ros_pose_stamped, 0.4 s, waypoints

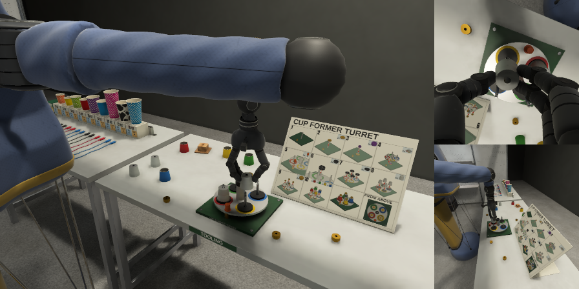R 579 -487 175, 0 0 -100, -26 96 0, 30, tips 0 -28 176, 15 25 178, -15 24 178. Base. Camera -248 -944 710, 75 53 -40, 57 -82 -2
pose: {position: {x: 0.5793, y: -0.4870, z: 0.1747}, orientation: {x: -0.132, y: 0.991, z: 0.001, w: 0.001}}
gripper: {position: 0.0298}
thumb: {thumb_x: 0.0000, thumb_y: -0.0277, thumb_z: 0.1763}
index: {index_x: 0.0152, index_y: 0.0254, index_z: 0.1783}
middle: {middle_x: -0.0152, middle_y: 0.0238, middle_z: 0.1780}
base: {forward: 0.0000, left: 0.0000, turn_left: 0.000}

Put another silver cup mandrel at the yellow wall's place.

pose: {position: {x: 0.5744, y: -0.4862, z: 0.1461}, orientation: {x: -0.132, y: 0.991, z: 0.010, w: -0.006}}
gripper: {position: 0.0149}
thumb: {thumb_x: 0.0000, thumb_y: -0.0159, thumb_z: 0.1724}
index: {index_x: 0.0152, index_y: 0.0156, index_z: 0.1754}
middle: {middle_x: -0.0152, middle_y: 0.0151, middle_z: 0.1752}
